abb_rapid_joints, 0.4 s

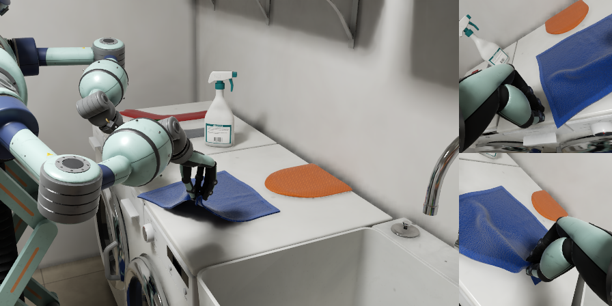R joints 50 74 -58 126 -125 57 -144, 488 -283 95, 4 1 -100, 94 33 4, 0, tips 15 34 125, 22 49 125, 7 49 126, -12 47 122. L joints 90 1 -102 117 56 -107 133, 401 -65 97, 4 1 -100, -95 -31 -4, 0, tips 15 -35 125, 21 -46 124, 4 -50 125, -12 -51 122. Torso joints 417. Camera 66 -1330 656, 40 83 -37, 90 -43 2
T_ROB_R: MoveAbsJ [50.1,73.7,-57.8,126.0,-125.1,57.1,-143.5], vmax, fine, tool0;
T_ROB_R: g_MoveTo 0.0;
T_ROB_R: Set_thumb [15.1,34.1,124.8];
T_ROB_R: Set_index [22.0,49.1,125.3];
T_ROB_R: Set_middle [6.9,48.5,125.9];
T_ROB_R: Set_ring [-12.4,46.5,122.0];
T_ROB_L: MoveAbsJ [90.4,1.1,-102.1,117.0,55.8,-107.1,132.7], vmax, fine, tool0;
T_ROB_L: g_MoveTo 0.0;
T_ROB_L: Set_thumb [15.0,-35.0,124.8];
T_ROB_L: Set_index [20.9,-46.3,124.2];
T_ROB_L: Set_middle [3.9,-50.2,125.0];
T_ROB_L: Set_ring [-12.1,-51.2,121.7];
Set_torso [417.3];

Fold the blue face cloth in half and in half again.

T_ROB_R: MoveAbsJ [49.4,76.8,-57.5,128.7,-125.0,56.5,-141.8], vmax, fine, tool0;
T_ROB_R: g_MoveTo 0.5;
T_ROB_R: Set_thumb [18.6,65.9,110.2];
T_ROB_R: Set_index [18.7,30.2,115.6];
T_ROB_R: Set_middle [4.7,38.1,119.8];
T_ROB_L: MoveAbsJ [91.0,0.8,-102.3,117.3,56.4,-106.8,133.2], vmax, fine, tool0;
T_ROB_L: Set_thumb [15.7,-43.3,123.2];
T_ROB_L: Set_index [21.0,-48.9,125.4];
T_ROB_L: Set_middle [3.9,-49.2,125.1];
T_ROB_L: Set_ring [-12.1,-51.3,121.7];
Set_torso [418.2];
